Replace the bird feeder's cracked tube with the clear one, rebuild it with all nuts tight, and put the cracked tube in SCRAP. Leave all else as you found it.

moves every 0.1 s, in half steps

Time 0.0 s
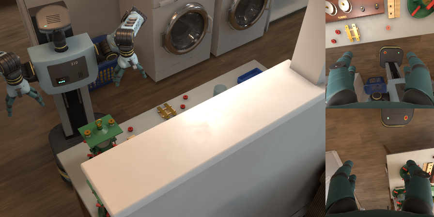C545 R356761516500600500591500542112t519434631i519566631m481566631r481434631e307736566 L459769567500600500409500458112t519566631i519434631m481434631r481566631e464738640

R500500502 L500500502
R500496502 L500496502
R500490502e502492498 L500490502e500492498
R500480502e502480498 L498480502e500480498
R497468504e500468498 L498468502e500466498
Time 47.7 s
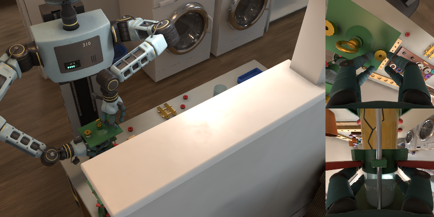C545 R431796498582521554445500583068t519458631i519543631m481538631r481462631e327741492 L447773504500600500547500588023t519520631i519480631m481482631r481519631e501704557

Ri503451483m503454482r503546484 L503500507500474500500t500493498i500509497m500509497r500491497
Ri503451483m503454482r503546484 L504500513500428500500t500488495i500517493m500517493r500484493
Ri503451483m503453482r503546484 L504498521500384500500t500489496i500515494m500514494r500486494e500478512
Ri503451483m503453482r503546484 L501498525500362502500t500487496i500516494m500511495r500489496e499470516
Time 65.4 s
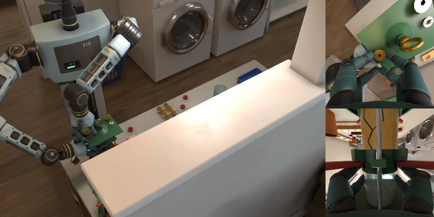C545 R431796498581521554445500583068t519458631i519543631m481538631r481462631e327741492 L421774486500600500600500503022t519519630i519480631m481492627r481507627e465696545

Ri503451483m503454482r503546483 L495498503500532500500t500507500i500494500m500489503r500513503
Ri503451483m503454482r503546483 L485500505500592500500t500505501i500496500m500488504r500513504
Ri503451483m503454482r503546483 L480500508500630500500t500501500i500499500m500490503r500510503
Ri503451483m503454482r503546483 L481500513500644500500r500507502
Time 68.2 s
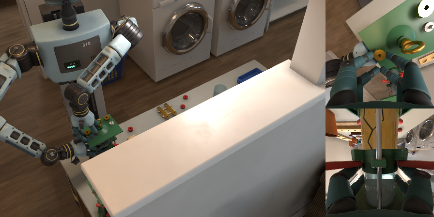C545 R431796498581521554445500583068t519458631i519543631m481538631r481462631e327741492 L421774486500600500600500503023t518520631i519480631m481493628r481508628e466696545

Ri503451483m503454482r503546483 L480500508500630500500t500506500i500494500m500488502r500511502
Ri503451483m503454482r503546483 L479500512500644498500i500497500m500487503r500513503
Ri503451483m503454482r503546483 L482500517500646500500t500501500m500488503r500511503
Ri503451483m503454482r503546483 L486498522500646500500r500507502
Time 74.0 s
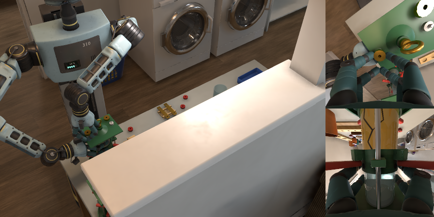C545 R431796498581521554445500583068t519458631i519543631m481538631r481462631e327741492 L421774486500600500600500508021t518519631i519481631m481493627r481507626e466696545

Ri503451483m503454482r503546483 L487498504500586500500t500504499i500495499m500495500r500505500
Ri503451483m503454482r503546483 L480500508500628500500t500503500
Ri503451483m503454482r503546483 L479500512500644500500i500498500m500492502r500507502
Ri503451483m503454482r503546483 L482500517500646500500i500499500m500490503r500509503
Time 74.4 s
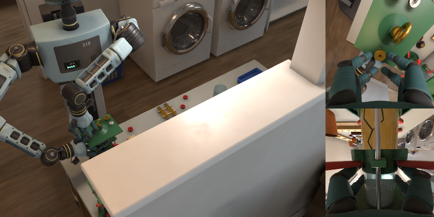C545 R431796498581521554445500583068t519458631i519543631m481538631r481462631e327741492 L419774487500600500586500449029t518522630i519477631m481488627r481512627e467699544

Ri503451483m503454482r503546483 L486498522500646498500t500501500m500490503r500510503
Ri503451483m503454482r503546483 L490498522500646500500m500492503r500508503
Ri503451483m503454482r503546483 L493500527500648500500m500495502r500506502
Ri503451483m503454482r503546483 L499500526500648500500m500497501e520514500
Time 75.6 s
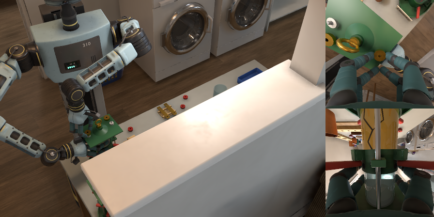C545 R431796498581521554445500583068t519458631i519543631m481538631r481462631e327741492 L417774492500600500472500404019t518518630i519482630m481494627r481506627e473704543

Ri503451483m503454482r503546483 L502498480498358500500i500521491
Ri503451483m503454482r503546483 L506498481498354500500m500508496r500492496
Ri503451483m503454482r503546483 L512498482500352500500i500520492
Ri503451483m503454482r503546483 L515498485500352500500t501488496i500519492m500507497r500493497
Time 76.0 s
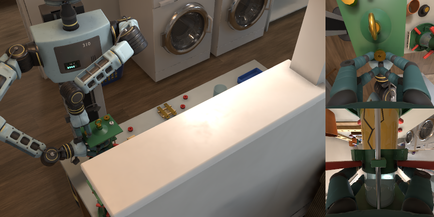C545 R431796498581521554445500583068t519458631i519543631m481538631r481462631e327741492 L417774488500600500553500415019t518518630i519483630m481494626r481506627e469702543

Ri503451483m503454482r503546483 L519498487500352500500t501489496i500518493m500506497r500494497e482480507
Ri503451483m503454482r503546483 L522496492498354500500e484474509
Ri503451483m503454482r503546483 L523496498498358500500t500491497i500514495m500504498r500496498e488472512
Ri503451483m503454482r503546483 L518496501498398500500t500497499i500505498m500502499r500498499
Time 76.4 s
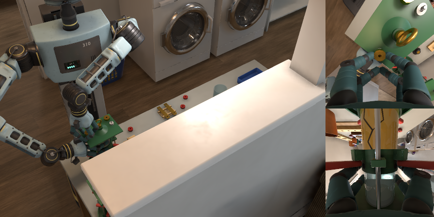C545 R431796498581521554445500583068t519458631i519543631m481538631r481462631e327741492 L420774486500600500599500485019t519518630i519482630m481494627r481506627e466697544

Ri503451483m503454482r504546483 L509498504500450500500t500501500i500499500m500499500r500501500
Ri503451483m503454482r504546483 L497498504500524500500t500503500i500497500m500497500r500503500
Ri503451483m503454482r504546483 L487498506500586500500t500505500i500496500m500495500r500505500
Ri503451483m503454482r504546483 L480498508500626500500t500506500i500495500m500489502r500511502
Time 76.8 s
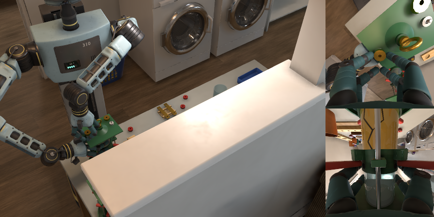C545 R431796498581521554445500583068t519458631i519543631m481538631r481462631e327741492 L421774486500600500599500489026t519521631i519479631m481491627r481509627e466697545

Ri503451483m503454482r504546483 L479498512500642500500t500504500m500488503r500512503
Ri503451483m503454482r504546483 L481500517500646500500t500501500i500498500m500489503r500511503
Ri503451483m503454482r504546483 L486500520500648500500m500492502r500508502
Ri504451483m503454482r504546483 L490500522500648500500m500495502
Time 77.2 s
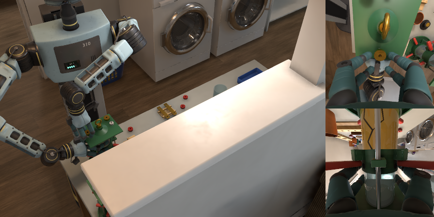C545 R431796498581521554445500583068t519458631i519543631m481538631r481462631e327741492 L417774488500600500557500418032t519525631i519476631m481479630r481521630e469701543

Ri504451483m503454482r504546483 L495500526500648500500r500503501
Ri504451483m503454482r504546483 L499498526500648500500
Ri504451483m503454482r504546483 L503498525500642500500t500496500i500504500m500504500r500497500e522512500
Ri504451483m503454482r504546483 L504498519500602500500m500505500r500496500
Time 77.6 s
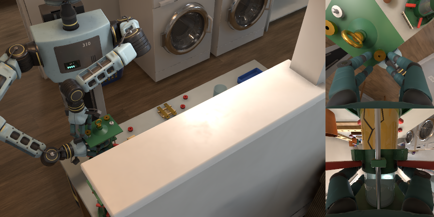C545 R431796498581521554445500583068t519458631i519543631m481538631r481462631e327741492 L417774492500600500474500403031t519524631i519476631m481477631r481523631e473704543

Ri504451483m503454482r504546483 L504498511500556500500i500504500m500505500r500496500
Ri504451483m503454482r504546483 Lt500496500i500504500m500504500r500496500
Ri504451483m503454482r504546483 L502500502500498500500t500500501i500501500m500501500r500499500
Ri504451483m504454482r504546483 L498500498500454500500t500495499i500508498m500509497r500492498
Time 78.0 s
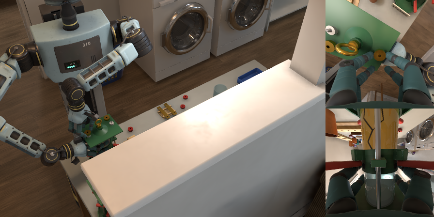C545 R431796498581521554445500583068t519458631i519543631m481538631r481462631e327741492 L417774493500600500452500412023t519519631i519480631m481482631r481519631e474704543

Ri504451483m504454482r504546483 L496500489500408500500t500490496i500517494m500517493r500484494
Ri504451483m504454482r504546483 L497498483500372500500t500485494i500523490m500523490r500478490
Ri504451483m504454482r504546483 L500498480500358500500m500517492r500483492
Ri504451483m504454482r504546483 L506498481498354500500t500485495i500523490m500512495r500488495
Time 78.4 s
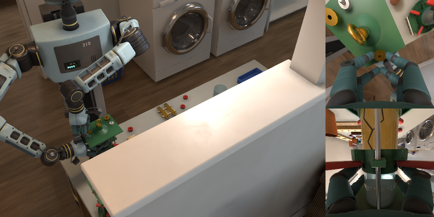C545 R431796498581521554445500583068t519458631i519543631m481538631r481462631e327741492 L416774490500600500513500401018t519518630i519483630m481495626r481507626e471703543

Ri504451483m504454482r504546483 L512496482498352500500m500511495
Ri504451483m504454482r504546483 L515496485498352500500r500489495
Ri504451483m504454482r504546483 L519498487500352500500t500487495i500521491m500509495r500491495
Ri504451483m504454482r504546483 L522498492500354500500t500489496i500517493m500506497r500494497e484478509
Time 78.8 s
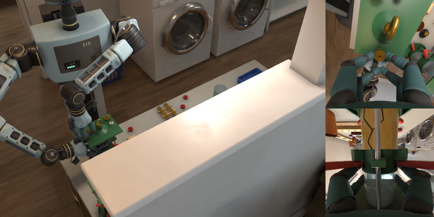C545 R431796498581521554445500583068t519458631i519543631m481538631r481462631e327741492 L419774487500600500584500446018t518517630i519483630m481495627r481507627e468700543

Ri504451483m504454482r504546483 L523498496500358500500t500491497i500514495m500503499r500497499
Ri504451483m504454482r504546483 L518496501498396500500t500492498i500513496m500501500r500498500
Ri504451483m504454482r504546483 Li500512496m500501500r500499500
Ri504451483m504454482r504546483 L506498503500480500500t500493498i500511497m500499500r500499500
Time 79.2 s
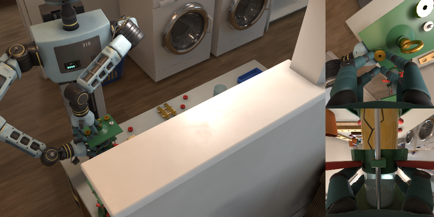C545 R431796498581521554445500583068t519458631i519543631m481538631r481462631e327741492 L422774486500600500600500509019t518518631i519482631m481494628r481508628e466696545

Ri504451483m504454482r504546483 Lt500495498i500509497m500498500r500502500
Ri504451483m504454482r504546483 Lt500497499i500507498m500496501r500504501
Ri504451483m504454482r504546483 Li500505499m500495502r500505502
Ri504451483m504454482r504546483 Lt500498500i500503499m500498501r500502501
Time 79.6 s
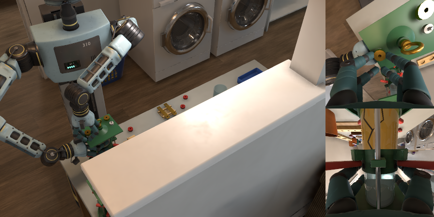C545 R431796498581521554445500583068t519458631i519543631m481538631r481462631e327741492 L422774486500600500599500511020t518518631i519482631m481491628r481511629e466696545

Ri504451483m504454482r504546483 Lt500499500i500501500m500502499r500498499
Ri504451483m504454482r504546483 L495500503498524500500t500502500i500498500m500501499r500499499
Ri504451483m504454482r504546483 L489500504498570500500t500504499i500496499m500498499r500501499
Ri504451483m504454482r504546483 L482500507500612500500t500506500i500494500m500490501r500509501
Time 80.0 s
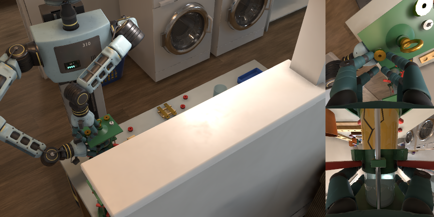C545 R431796498581521554445500583068t519458631i519543631m481538631r481462631e327741492 L421774486500600500600500497024t518520631i519480631m481491628r481510628e466697545

Ri504451483m504454482r504546483 L480498510500636500500t500505500i500496500m500488502r500511502
Ri504451483m504454482r504546483 L481498515500644500500t500502500m500489502r500510502
Ri504451483m504454482r504546483 L484498519500646500500m500493502r500507502
Ri504451483m504454482r504546483 L488500522500648500500m500495501
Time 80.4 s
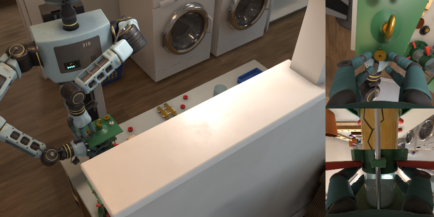C545 R431796498581521554445500583068t519458631i519543631m481538631r481462631e327741492 L418774488500600500566500425032t518524631i519476631m481479630r481521630e468701543

Ri504451483m504454482r504546483 L491500525500648500500m500497501
Ri504451483m504454482r504546483 L495500526500648500500r500502500
Ri504451483m504454482r504546483 L501498527500646500500e522514500
Ri504451483m504454482r504546483 L504498523500624500500t500496500i500505500m500504500r500495500
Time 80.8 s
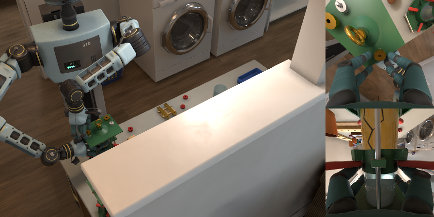C545 R431796498581521554445500583068t519458631i519543631m481538631r481462631e327741492 L416774492500600500485500401032t518524631i519476631m481476631r481524631e472704543

Ri504451483m504454482r504546483 L505498517500578500500r500495500
Ri504451483m504454482r504546483 L502500509t500496500m500505500r500495500
Ri504451483m504454482r504546483 Lt500496500i500504500m500504500r500496500
Ri504451483m504454482r504546483 L500500500500478500500t500498500i500504499m500503499r500496499
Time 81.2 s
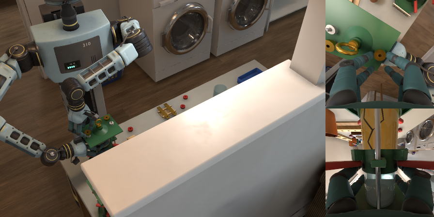C545 R431796498581521554445500583068t519458631i519543631m481538631r481462631e327741492 L417774493500600500452500412024t518520631i519480631m481481631r481519631e474705543

Ri504451483m504454482r504546483 L498498491500432500500t500493498i500513496m500511496r500488496
Ri504451483m504454482r504546483 L497498485500388500500t500487495i500522491m500519492r500480491
Ri504451483m504454482r504546483 L499498482500364500500t500485494i500523490m500520491r500480491
Ri504451483m504454482r504546483 L504498480498356500500t500484494i500525489m500515493r500485493
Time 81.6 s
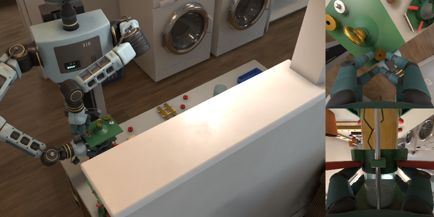C545 R431796498581521554445500583068t519458631i519543631m481538631r481462631e327741492 L416774491500600500502500400020t518518630i519483631m481493626r481505626e471703543

Ri504451483m504454482r504546483 L510498481498354500500
Ri504451483m504454482r504546483 L516498483498352500500m500511495e479480504
Ri504451483m504454482r504546483 L521498488500352500500i500523490r500490495e482478507
Ri504451483m504454482r504546483 L524498492500352500500t501485495i500522491m500510496
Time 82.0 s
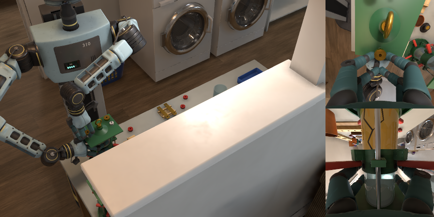C545 R431796498581521554445500583068t519458631i519543631m481538631r481462631e327741492 L418774487500600500578500437019t518518630i519483631m481494627r481505627e467700543

Ri504451483m504454482r504546483 L525498497500352500500t501486495i500521491m500509496r500491496
Ri504450483m504454482r504546483 L522498500500376500500t500492498i500512496m500505498r500495498
Ri504450483m504454482r504546483 L513498505498422500500t500499500i500502500m500501500r500499500
Ri504450483m504454482r504546483 L503498505500486500500t500502500i500498500m500498500r500502500
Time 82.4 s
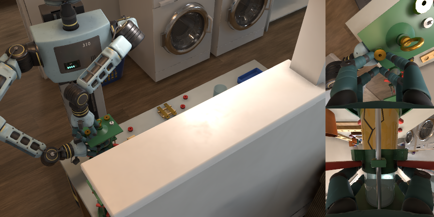C545 R431796498581522554445500583068t519458631i519543631m481538631r481462631e327741492 L421774486500600500600500505021t518519631i519482631m481493627r481506627e466697545

Ri504451483m504454482r504546483 L491498506500558500500t500504500i500497500m500496500r500504500
Ri504451483m504454482r504546483 L482500507500610500500t500505500i500496500m500496500r500504500
Ri504451483m504454482r504546483 L480498510500638500500i500497500
Ri504450483m504454482r504546483 L481500515500644500500t500501500m500492502r500509502
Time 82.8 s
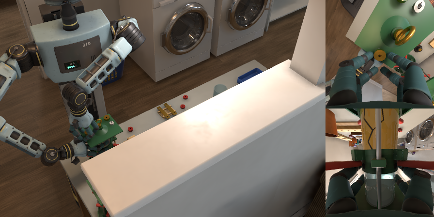C545 R431796498581521554445500583068t519458631i519543631m481538631r481462631e327741492 L419774487500600500591500459030t518524631i519478631m481489628r481509627e467699544

Ri504450483m504454482r504546483 L484498519500646500500m500490502r500511502
Ri504450483m504454482r504546483 L488498522500646500500i500499500m500490503r500511503
Ri504451483m504454482r504546483 L491498525500648500500m500493502r500508502
Ri504451483m504454482r504546483 L495500526500648500500m500495501
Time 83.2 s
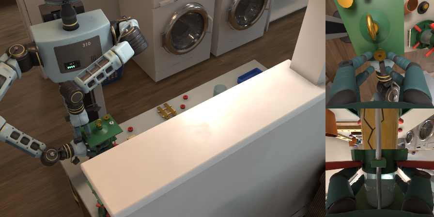C545 R431796498581521554445500583068t519458631i519543631m481538631r481462631e327741492 L417774490500600500528500404031t518524631i519477631m481479630r481520630e470703543

Ri504450483m504454482r504546483 L501500527500648500500m500497501r500503501e524514501
Ri504450483m504454482r504546483 L504500521500624500500t501496501i500506500m500504501r500497501
Ri504450483m504454482r504546483 L505498515500578500500m500504500
Ri504451483m504454482r504546483 Lt500495500m500505500r500495500
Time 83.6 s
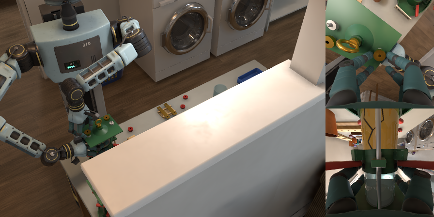C545 R431796498581521554445500583068t519458631i519543631m481538631r481462631e327741492 L417774493500600500456500410025t519521631i519480632m481480631r481520631e474705543

Ri504451483m504454482r504546483 Li500504499m500504499r500497499
Ri504451483m504454482r504546483 L500500500500478500500t500493498i500511496m500510497r500490497
Ri504450483m504454482r504546483 L497500493500432500500t500488495i500520492m500518493r500482493
Ri504450483m504454482r504546483 L497498485498388500500t500485493i500524489m500521490r500479490
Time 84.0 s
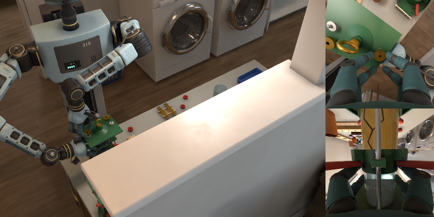C545 R431796498581521554445500583068t519458631i519543631m481538631r481462631e327741492 L417774493500600500464500407019t518518631i519483631m481489629r481511629e473704543

Ri504450483m504454482r504546483 L499498482498364500500t500488495i500520491m500512494r500487494
Ri504451483m504454482r504546483 L504496480498356502500t500488496i500519493m500506498r500494498
Ri504451483m504454482r504546483 L508496481498354502500t500489497i500518493m500505499r500495499
Ri504450483m504454482r504546483 L514498482500352500500e477482504
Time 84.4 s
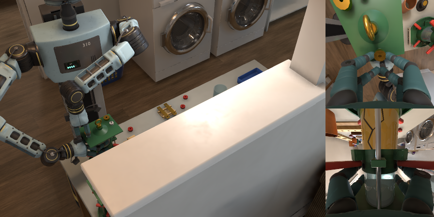C545 R431796498581521554445500583068t519458631i519543631m481538631r481462631e327741492 L417774489500600500544500410019t518518630i519483631m481494627r481506627e470702543

Ri504450483m504454482r504546483 L517498485500352500500t500490497i500515494m500503499r500497499
Ri504450483m504454482r504546483 L520498490500352500500t500493498i500512496m500499500r500501500
Ri504451483m504454482r504546483 L523496494498354500500t500495498i500509497m500497501r500503501
Ri504451483m504454482r504546483 L520496500498376500500t500497499i500505498m500499500r500501500
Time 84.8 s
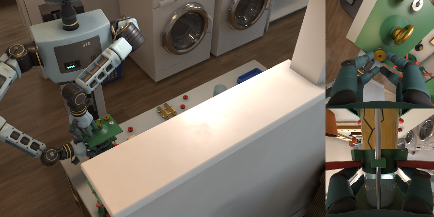C545 R431796498581521554445500583068t519458631i519543631m481538631r481462631e327741492 L420774486500600500597500476019t518518631i519483631m481492628r481508628e467698544

Ri504450483m504454482r504546483 L514498503500422500500t500499500i500501500m500501500r500499500
Ri504450483m504454482r504546483 L504498503500486500500t500501500i500498500m500500499r500500499
Ri504450483m504454482r504546483 L491498504500558500500t500504500i500497500m500497500r500503500
Ri504450483m504454482r504546483 L482498507500608500500t500507499i500494499m500490501r500510501
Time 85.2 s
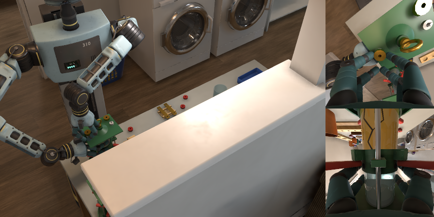C545 R431796498581521554445500583068t519458631i519543631m481538631r481462631e327741492 L421774486500600500600500497024t518520631i519480631m481492628r481508628e467697545

Ri504450483m504454482r504546483 L480498510500636500500t500506500m500487503r500513503
Ri504450483m504454482r504546483 L481500515500646500500t500502500i500497500m500488503r500512503
Ri504450483m504454482r504546483 L484500519500648500500m500492502r500508502
Ri504450483m504454482r504546483 L488500522500648500500m500495501r500505501
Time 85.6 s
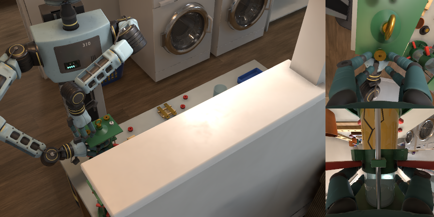C545 R431796498581521554445500583068t519458631i519543631m481538631r481462631e327741492 L418774488500600500566500425033t518525631i519476631m481479630r481521631e469701543

Ri504450483m504454482r504546483 L491500525500646500500
Ri504450483m504454482r504546483 L495498526500646500500e518514499
Ri504450483m504454482r504546483 L501498527500648500500e522512500
Ri504450483m504454482r504546483 L504498523500626500500t500496500i500505500m500504500r500495500
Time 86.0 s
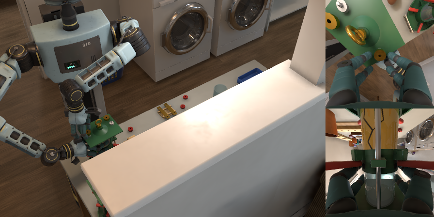C545 R431796498581521554445500583068t519458631i519543631m481538631r481462631e327741492 L416773492500600500485500401032t518524631i519476631m481477631r481523631e472704543

Ri504450483m504454482r504546483 L505500515500580500500
Ri504450483m504454482r504546483 Lt500496500i500505500m500504500
Ri504450483m504454482r504546483 L501498504500508500500t500496500i500504500m500504500r500497500
Ri504450483m504454482r504546483 L500498500500478500500t500497500i500506499m500505499r500495499
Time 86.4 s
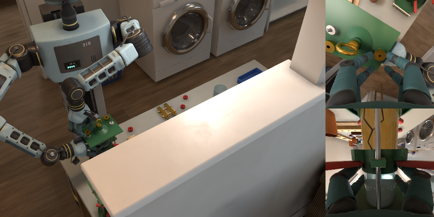C545 R431796498581521554445500583068t519458631i519543631m481538631r481462631e327741492 L417774493500600500452500412023t518520631i519480631m481481631r481519631e474705543

Ri504450483m504454482r504546483 L497498493500432500500t501492497i500514495m500513495r500487495
Ri504450483m504454482r504546483 L497498485500388500500t501487494i500522490m500520491r500479491
Ri504450483m504454482r504546483 L500498480500362500500t500485494i500523489m500519491r500481491
Ri504450483m504454482r504546483 L504498478498354500500t500484494i500524489m500513494r500486493
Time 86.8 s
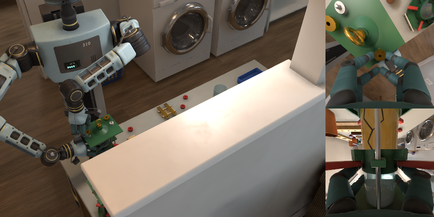C545 R431796498581521554445500583068t519458631i519543631m481538631r481462631e327741492 L416774491500600500502500400019t519518630i519483630m481494626r481505626e471703542

Ri504450483m504454482r504546483 L510498481498354500500r500489495
Ri504450483m504454482r504546483 L513496484498354500500
Ri504450483m504454482r504546483 L517496487500352500500t500485495i500523490e480480506
Ri504450483m504454482r504546483 L520496492500352500500t500486495i500522490m500509496r500491495
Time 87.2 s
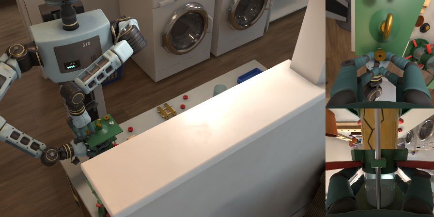C545 R431796498581521554445500583068t519458631i519543631m481538631r481462631e327741492 L418774487500600500577500437018t518518630i519483630m481494626r481505627e468701543

Ri504450483m504454482r504546483 L523498496500352500500t500487495i500521491m500508496r500492496
Ri504450483m504454482r504546483 L520496500498376500500t500488496i500519492m500507497r500493497
Ri504450483m504454482r504546483 L514496503498420500500i500518493m500506498r500494497
Ri504450483m504454482r504546483 Lt500489496i500517493m500505498
